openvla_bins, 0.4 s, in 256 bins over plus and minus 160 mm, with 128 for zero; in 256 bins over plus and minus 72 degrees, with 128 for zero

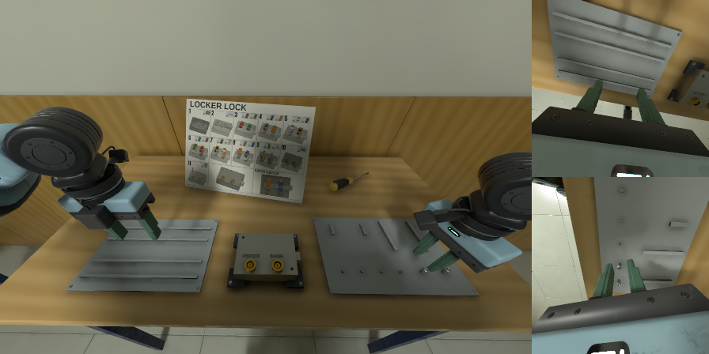R 338 170 371, 0 76 65, -25 -63 74, 24. L -261 114 361, 0 77 64, 100 0 0, 60. Base. Head 0 40. Camera 444, 0 -77 -64

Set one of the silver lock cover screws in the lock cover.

147 142 137 128 126 127 56 128 128 128 128 128 128 139 128 128 128 128 128
